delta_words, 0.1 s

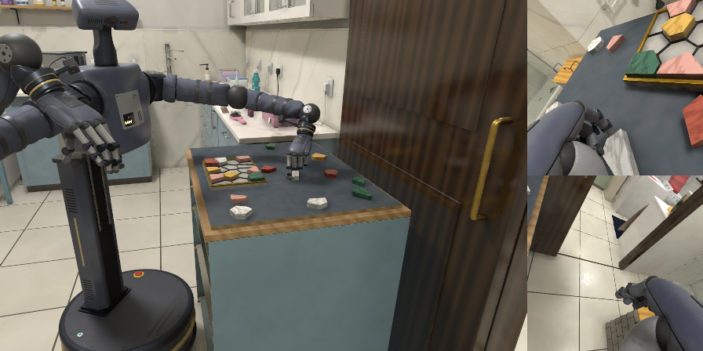R -331 236 680, 0 100 0, 96 0 -27, 96, tips 15 -12 123, 21 106 124, 4 106 125, -13 107 122, -28 104 102. L 113 463 1233, 0 100 -1, 41 1 91, 42, tips 15 -7 124, 15 -84 125, 6 -44 72, -10 -40 64, -21 -39 58. Base. Camera 1334, 0 36 93, 100 -1 0

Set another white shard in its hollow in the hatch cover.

R right 0 L up 1 close 15t500488499i501511499m500500497r500500497l501500498 B500500500
